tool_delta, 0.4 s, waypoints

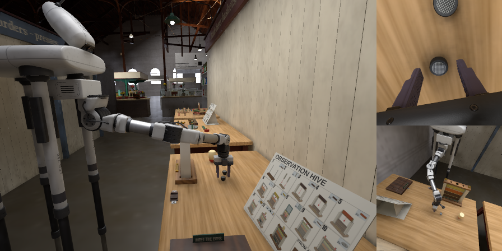R 196 524 1095, 0 100 -1, 100 0 4, 54. Base. Camera 560, -1 19 98, 100 3 0

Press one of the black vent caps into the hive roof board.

R500500510 B500500500
